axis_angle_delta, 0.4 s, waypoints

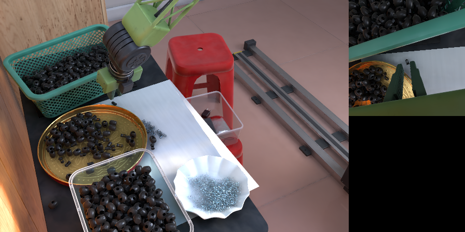R 1031 -449 41, 10 -41 -91, -98 -20 -2, 17. Camera 1217 352 727, -31 -65 -69, -90 43 0

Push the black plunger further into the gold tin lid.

position: 0.0 -0.2 -0.5; rotation: -0.90 -0.42 0.14 0.3
